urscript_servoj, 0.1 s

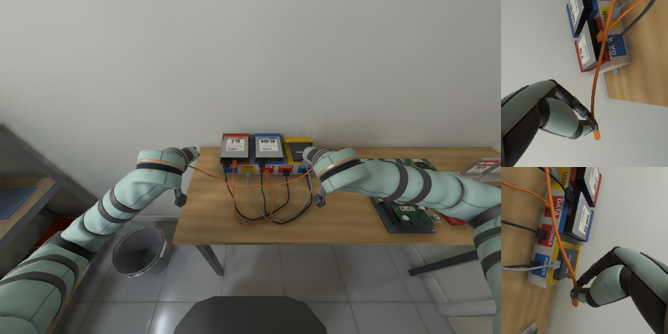R joints 63 59 -53 133 63 -119 64, 498 -207 990, 42 -60 -68, 82 57 0, 0, tips 13 32 104, 14 45 106, 6 37 56. L joints 44 39 -28 132 55 -130 43, 500 205 990, 43 60 -68, -82 58 0, 0, tips 13 -32 105, 14 -45 106, 6 -37 56. Torso joints 227. Base. Head 0 40. Camera 152 -1 1349, 67 0 -74, 0 -100 0
servoj([1.0958, 1.0304, -0.9181, 2.3241, 1.1053, -2.0856, 1.1156]) # right
rq_move(255) # right
set_thumb([0.013, 0.032, 0.104]) # right
set_index([0.014, 0.045, 0.106]) # right
set_middle([0.006, 0.037, 0.056]) # right
servoj([0.7633, 0.6730, -0.4904, 2.3032, 0.9611, -2.2713, 0.7429]) # left
rq_move(255) # left
set_thumb([0.013, -0.032, 0.105]) # left
set_index([0.014, -0.045, 0.106]) # left
set_middle([0.006, -0.037, 0.056]) # left
set_torso([0.227])
set_base([0.000, 0.000, 0.0000])
set_head([-0.0008, 0.6908])

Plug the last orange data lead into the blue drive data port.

servoj([1.0984, 1.0236, -0.9212, 2.3090, 1.0991, -2.0747, 1.1049]) # right
set_thumb([0.013, 0.035, 0.103]) # right
set_index([0.015, 0.041, 0.104]) # right
servoj([0.7655, 0.6781, -0.4929, 2.2897, 0.9546, -2.2515, 0.7338]) # left
set_thumb([0.013, -0.038, 0.103]) # left
set_index([0.015, -0.040, 0.105]) # left
set_middle([0.006, -0.037, 0.057]) # left
